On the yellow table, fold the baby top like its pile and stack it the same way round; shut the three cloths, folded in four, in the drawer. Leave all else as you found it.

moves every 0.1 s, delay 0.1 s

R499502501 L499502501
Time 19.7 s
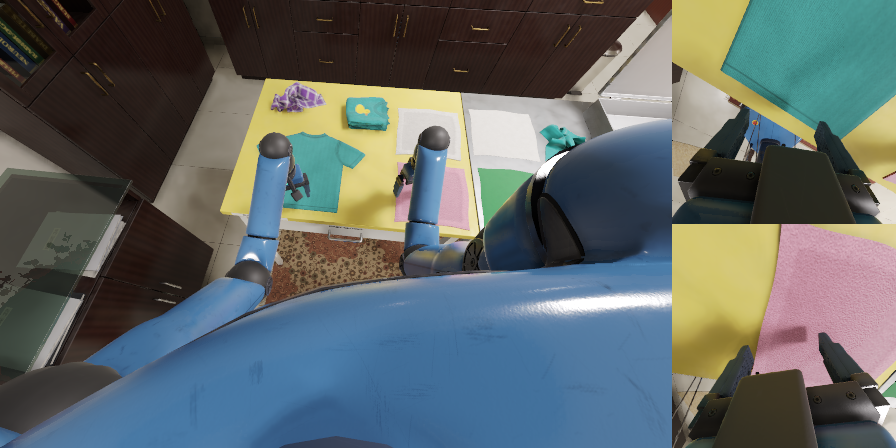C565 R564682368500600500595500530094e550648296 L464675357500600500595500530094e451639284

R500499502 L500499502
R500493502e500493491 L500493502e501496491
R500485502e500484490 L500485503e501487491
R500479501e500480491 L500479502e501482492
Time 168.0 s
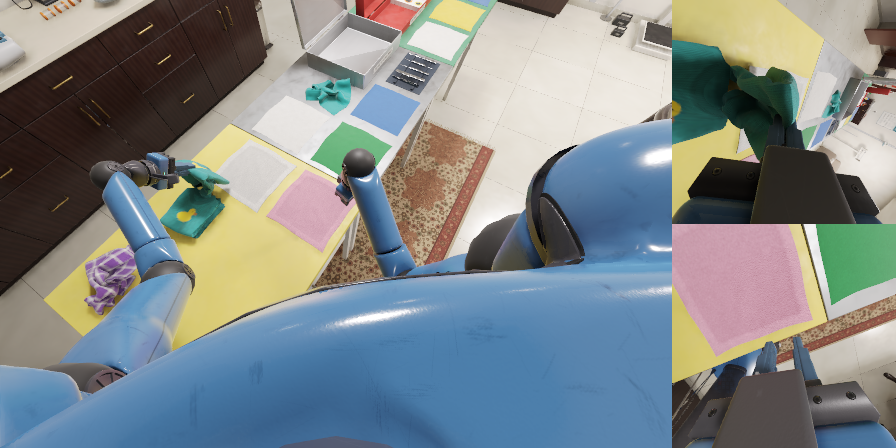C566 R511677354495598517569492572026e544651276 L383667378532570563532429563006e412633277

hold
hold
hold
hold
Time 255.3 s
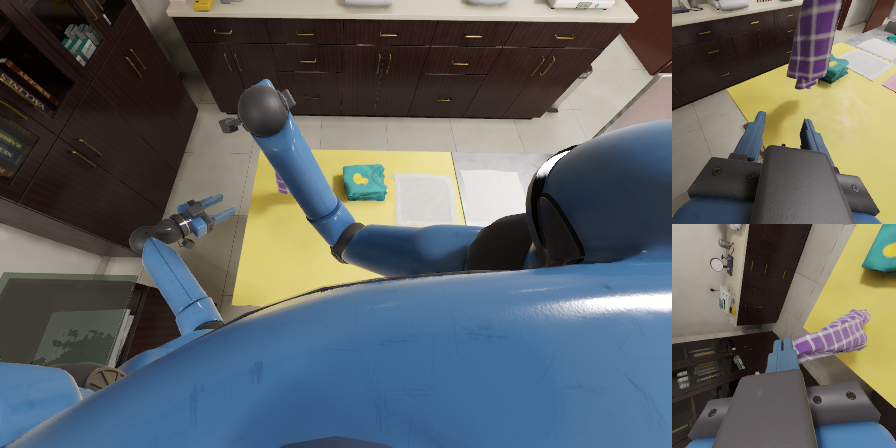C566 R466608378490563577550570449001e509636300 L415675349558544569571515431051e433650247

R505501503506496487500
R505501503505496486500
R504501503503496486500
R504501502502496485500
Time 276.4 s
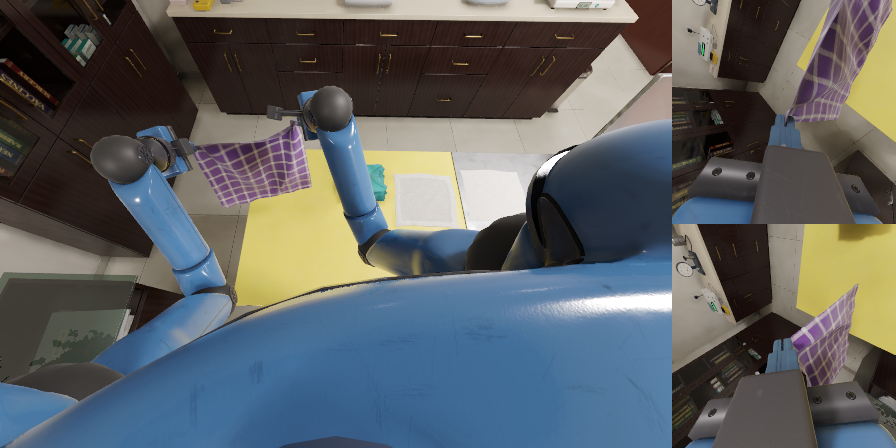C566 R479621380467570563516570431001e526642300 L411621358491570571527570434002e432643269

hold
hold
hold
hold
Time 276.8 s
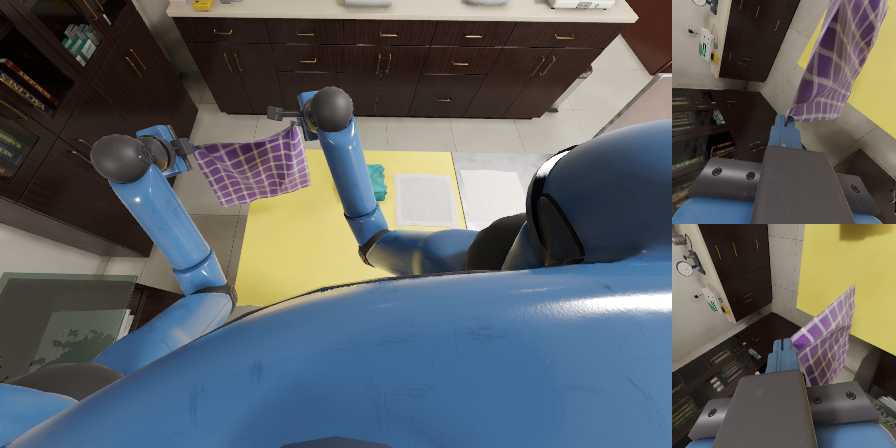C566 R480621380467570563516570431001e526642300 L411621358491570571526570434002e433643269

hold
hold
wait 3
B496504495
B491511487
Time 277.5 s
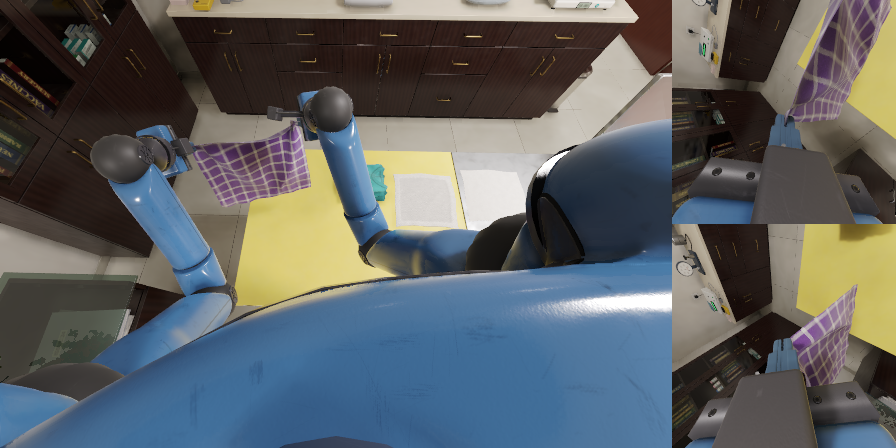C566 R479621380467570563516570431001e526642300 L411621358491570571526570434002e433643269

B485519478
L498500495 B480525471
R497499495501500499500 B476530465
R498499496 B473534460
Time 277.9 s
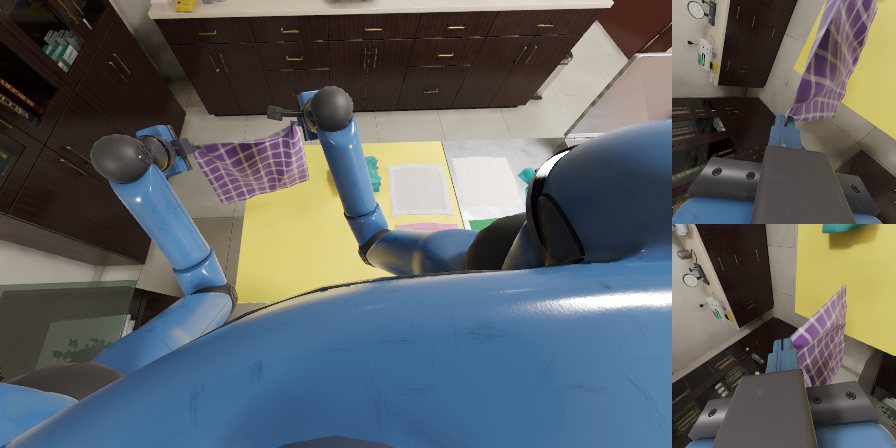C566 R479621380467570563516570430001e526642301 L411621358491570570526570434002e433643269

B472536456
R500501500 B471537455
B472537456
B473535458
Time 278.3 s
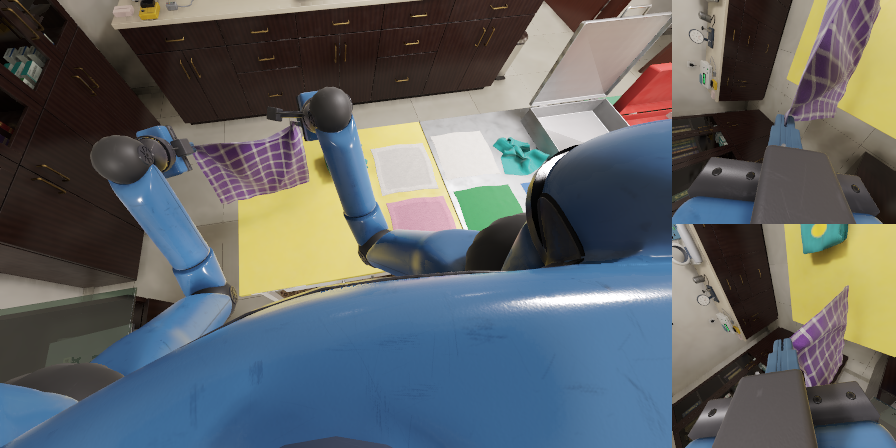C566 R479621380467570564516570431001e526642302 L411621358491570571526570434002e433643271

B476531462
B479526468
B483521475
B488514482
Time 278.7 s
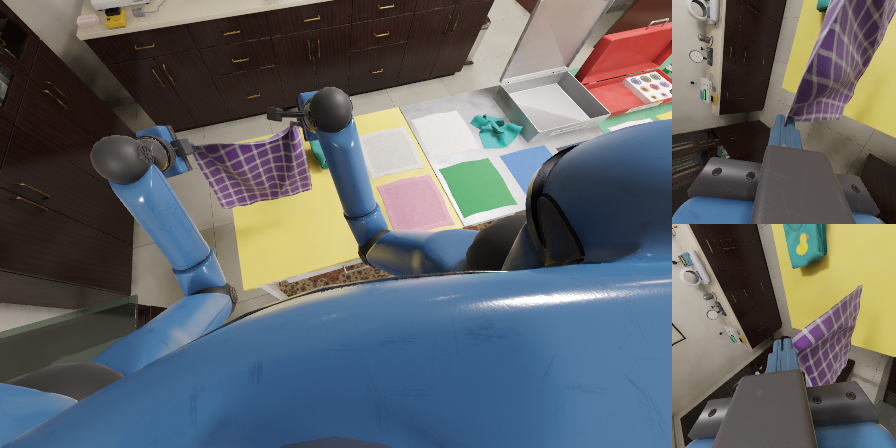C566 R480620380468570564517571431001e527642302 L411621359491570571526570434002e433643271

B494507491
hold
hold
hold
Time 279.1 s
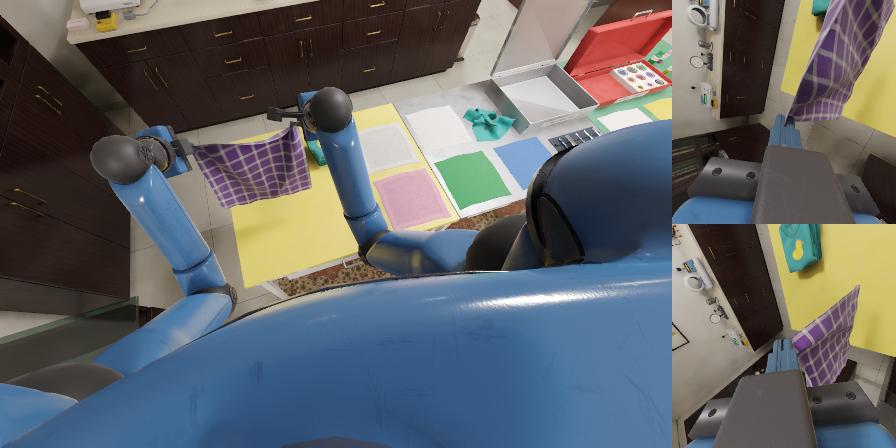C566 R479620380468570564516571431001e526642301 L411620359491570571526571434002e432643271

hold
hold
hold
hold
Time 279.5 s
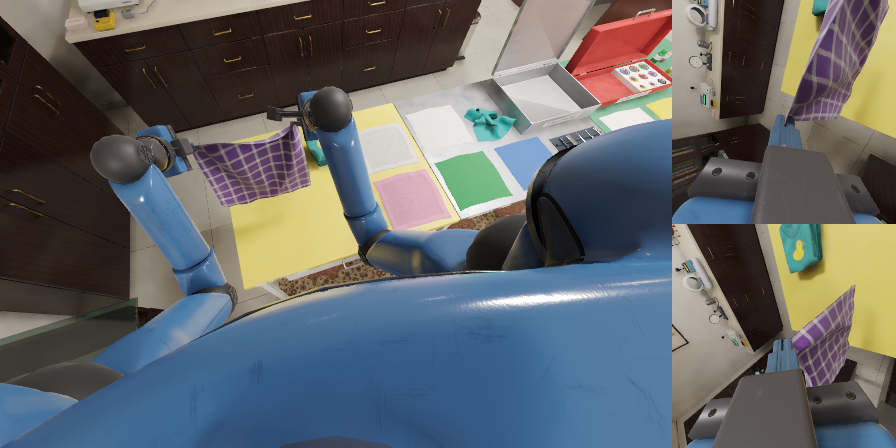C566 R479621380468570564516570431001e526642299 L411621358491570571526570434002e433643269

hold
hold
hold
hold
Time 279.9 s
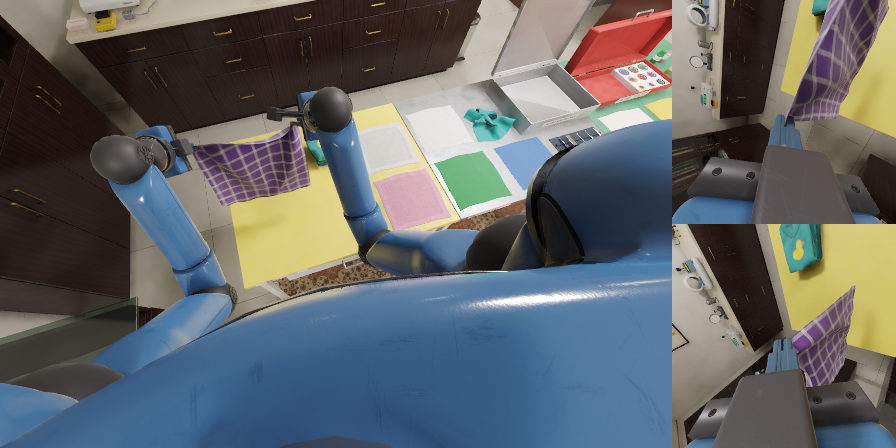C566 R479620380468570564516571431001e526642300 L411621359491570571526570434002e432643270

hold
hold
R499503501 L499503501
R500508501e498505502 L500508501e499505503
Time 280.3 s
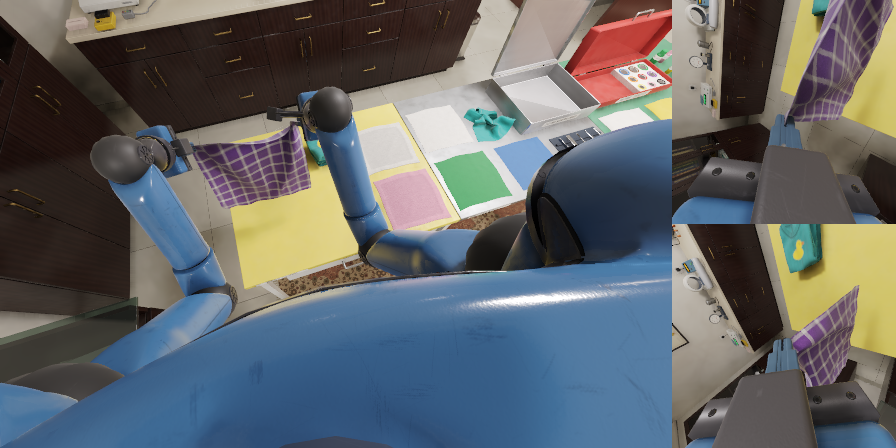C566 R479621380468570564516570431001e526642300 L411621358491570571526570434002e433643270

R500515501e498513503 L500515501e499513503
R500521501e499519502 L500522501e499519502
R500526502e500521500 L500526502e500521500
R499528502e501521499 L499528501e500521499
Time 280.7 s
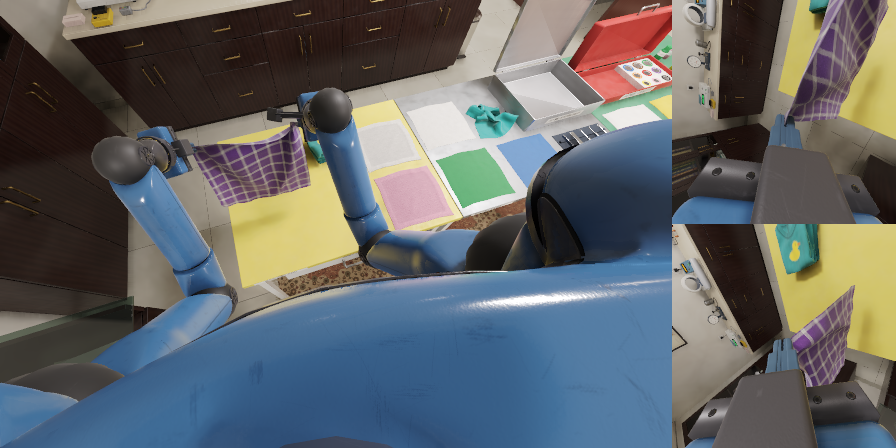C566 R479621380467570564516570431001e526641300 L411621358491570571526570434002e432642269

R499525501e500520501 L499525501e500520501
R500521500e498519503 L500521501e499519503
R500521500e498519503 L500521501e499519504
R500521501e498519503 L500521501e499519503
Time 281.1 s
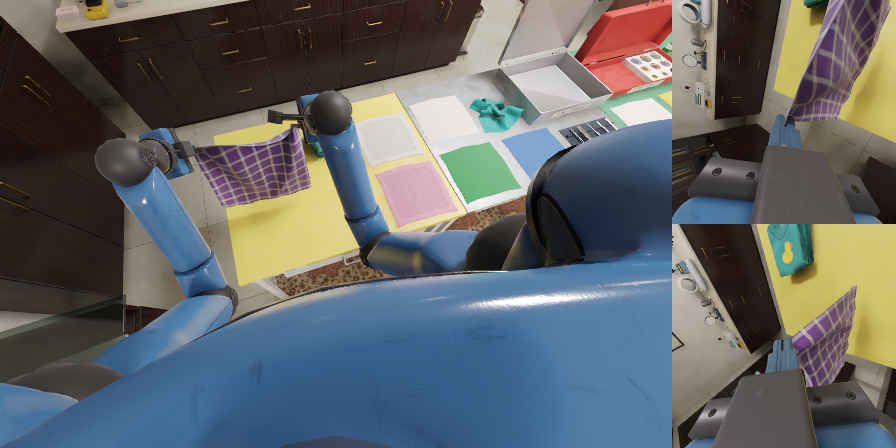C566 R479622380468570564516570431001e527642299 L411622359491570571526570434002e433643269

R500521501e498519503 L500521501e499519503
R500522501e498519502 L500522501e499519503
R500521501e498519503 L500521501e499519504
R499515501e496516507 L499515501e497516507
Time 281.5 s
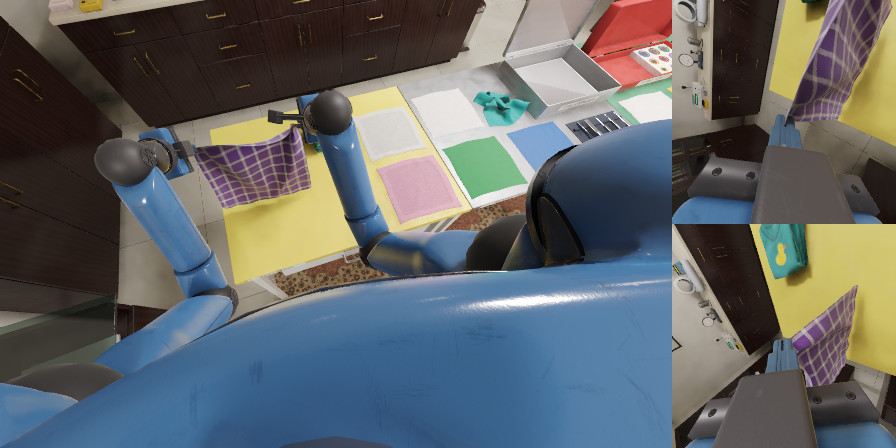C566 R480622380468570564516570431001e527642299 L411622359491570571526570434002e433643268

R499507501e496508506 L499507501e497508507
hold
R500502501
hold
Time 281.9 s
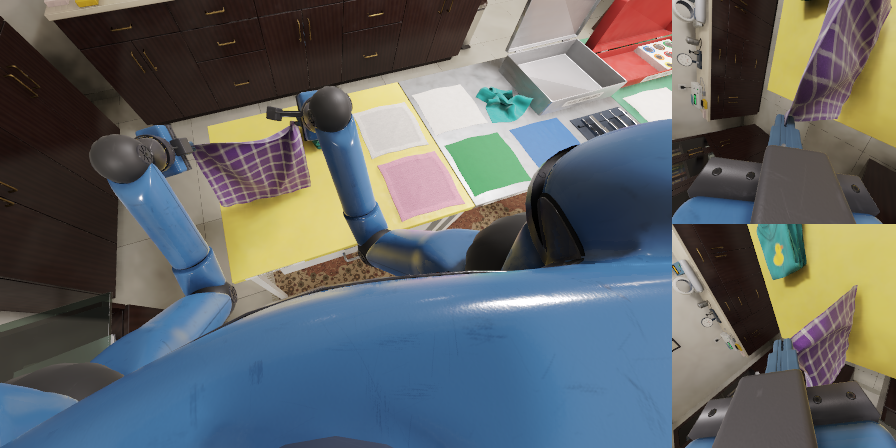C566 R479620380467570564516570431001e526642300 L411620359491570571526570434002e432643270

hold
hold
L500502501
hold
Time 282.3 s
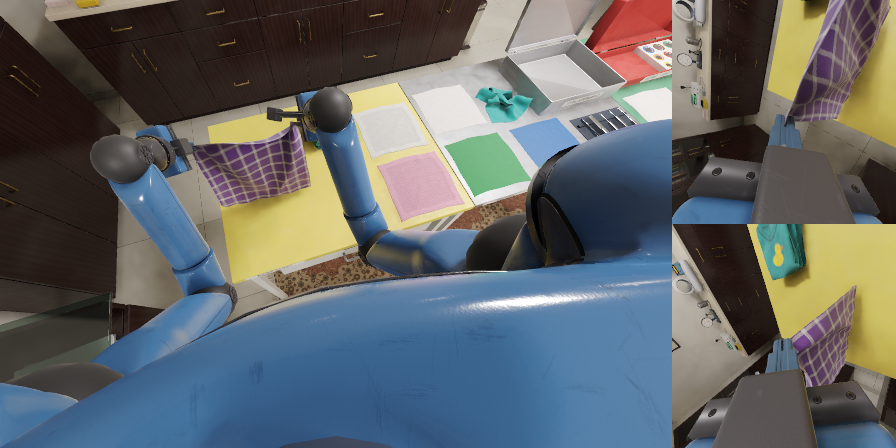C566 R479621380468570564516570431001e526642300 L411621359491570571526570434002e432643270

hold
R504504503 L501504502
R508506505499500500500 L503507502
R511509506 L505510502499500500500
R512512504499500500500 L506512501498500500500
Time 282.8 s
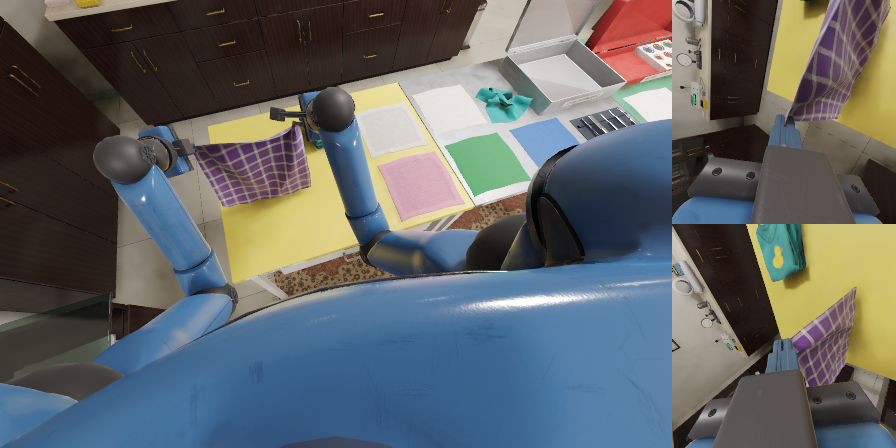C566 R481622381468570563517570431001e527643300 L411622359491570571526570434002e433643269

R510515499499500500500 L505514498498501500500
R506516494498499500500 L504516494498501499500
R504517489498500499500 L503517489
R503517487498500499500 L504518487498500499500
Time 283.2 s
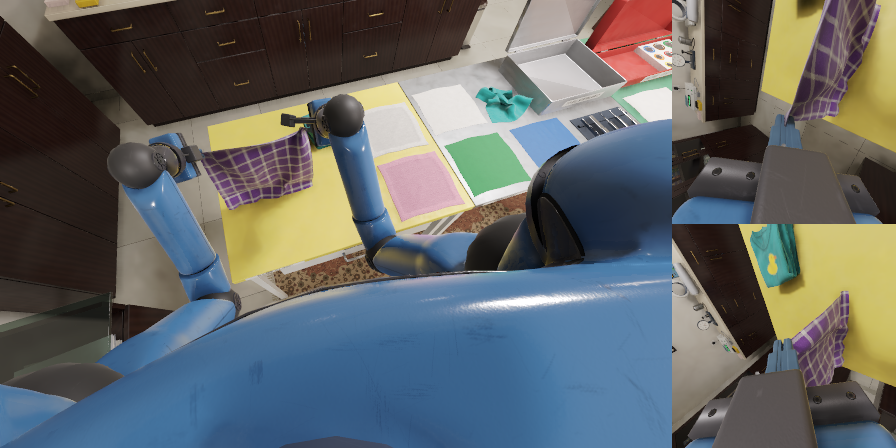C566 R485627380467572561517569429001e531645296 L413627357491572569526568432002e435645266

R504517486 L504517486
R505517487498500500500 L504516486498500500500
R505516487 L505516486
R504515486499500499500 L505516487
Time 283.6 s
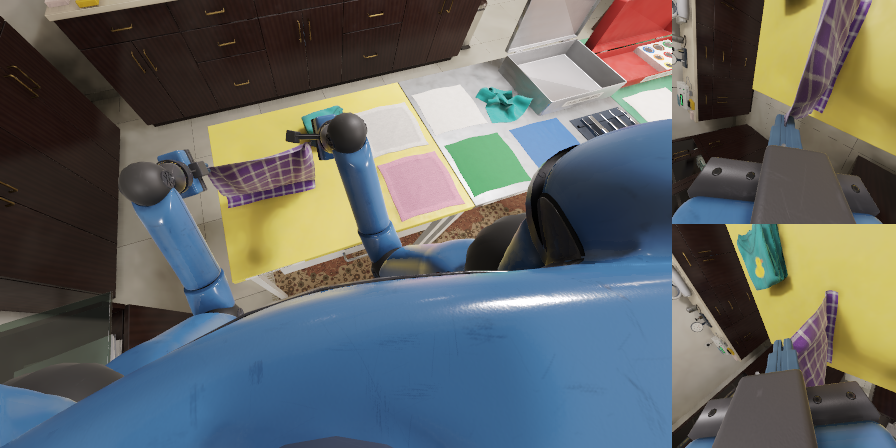C566 R487634374468573560518567428001e535648289 L415634351492574567527567430002e437648258

R504515486499500499500 L504515486499500499500
R504514486 L504514485498500499500
R505514485499500500500 L505514485
R505514485 L505514485499501500500
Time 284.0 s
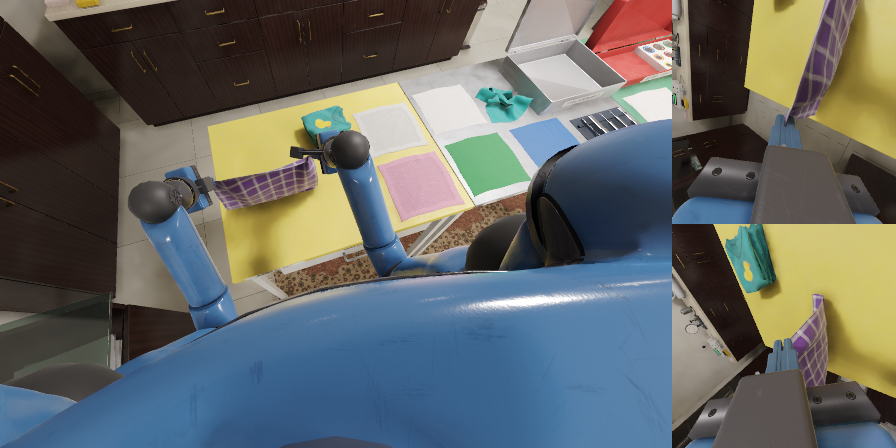C566 R489640367468574559518566427001e538650282 L417640344492575566528565429002e440650249

R505514485499500500500 L505514485
R505514485 L505513485499500500500
R505513485498500499500 L505513485498500500500
R505513485 L505514485497500499500
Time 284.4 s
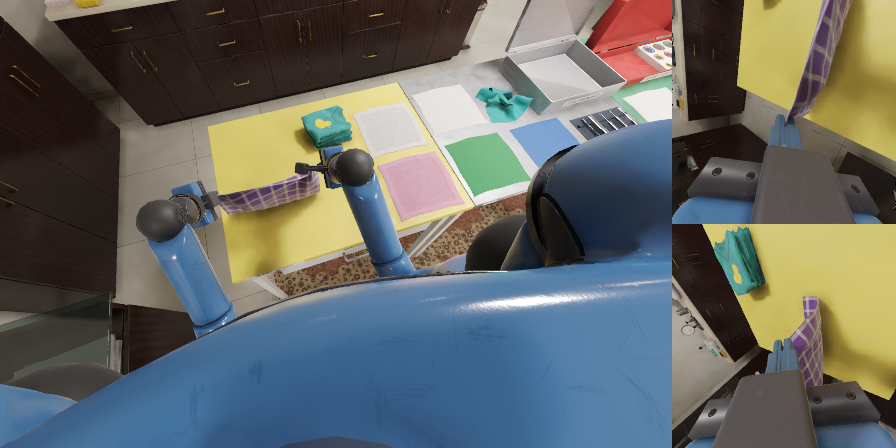C566 R491645360468575558518565426001e543651273 L420645337493575565527565429002e443651239

R505514485498500499500 L505514485
R505513485497500500500 L505513485498500499500
R505512485497500500500 L505512485497501499500
R505513484498500499500 L505513484
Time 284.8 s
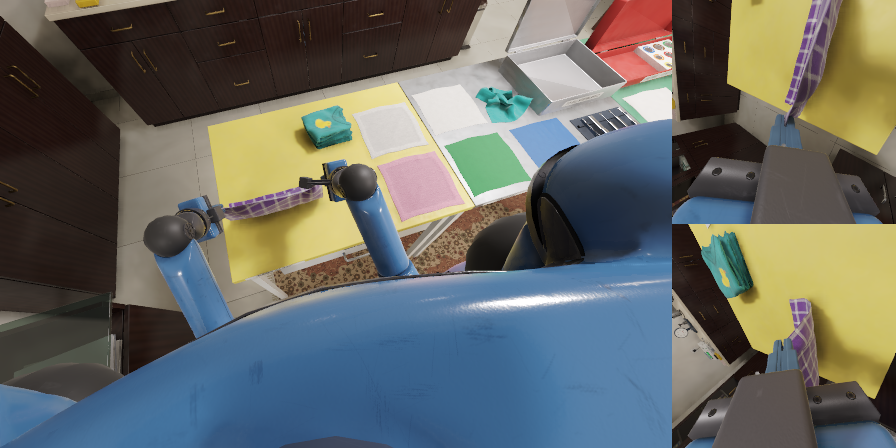C566 R494650353469577555519562424001e548651266 L422650330494577563528562427002e446651231

R505513484498500499500 L505513484498500500500
R505512484498500499500 L505512484498500500500
R505511485498500499500 L505511485497500499500
R505511486498499499500 L505511486
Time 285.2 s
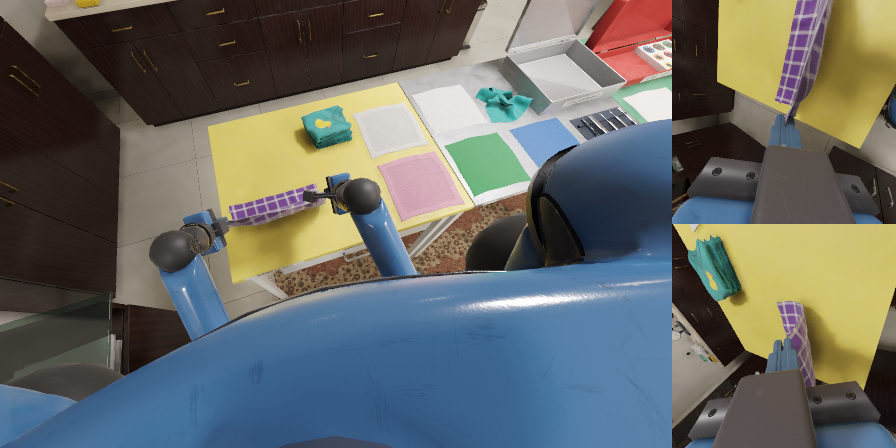C566 R496655346470579553520559422001e553651259 L424655323494579561528560425002e448651222

R503509489498499500500 L504510489498500499500
R502507493498500500500 L503507493
R501505497 L501504497
hold
